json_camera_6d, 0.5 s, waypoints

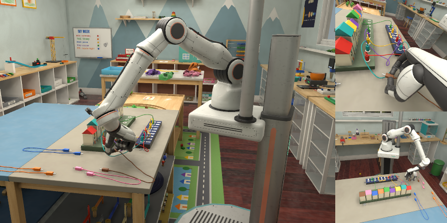R -242 188 1301, -30 84 46, 61 -21 77, 0, tips 25 52 154, 26 81 156, 9 61 93, -14 58 84, -30 58 75. Base. Camera 1338, 2 -96 -28
{"arm": {"position": [-0.242, 0.188, 1.301], "rotation": [-0.737, -0.508, 0.447, 0.609, -0.209, 0.765], "gripper": 0.000, "thumb": [0.025, 0.052, 0.154], "index": [0.026, 0.081, 0.156], "middle": [0.009, 0.061, 0.093], "ring": [-0.014, 0.058, 0.084], "little": [-0.030, 0.058, 0.075]}, "base": [0.000, 0.000, 0.000]}

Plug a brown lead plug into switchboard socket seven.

{"arm": {"position": [-0.211, 0.077, 1.362], "rotation": [-0.578, -0.253, 0.776, 0.816, -0.163, 0.555], "gripper": 0.000, "thumb": [0.026, 0.061, 0.150], "index": [0.028, 0.071, 0.151], "middle": [0.009, 0.063, 0.089], "ring": [-0.014, 0.061, 0.080], "little": [-0.030, 0.059, 0.072]}, "base": [0.000, 0.000, 0.000]}
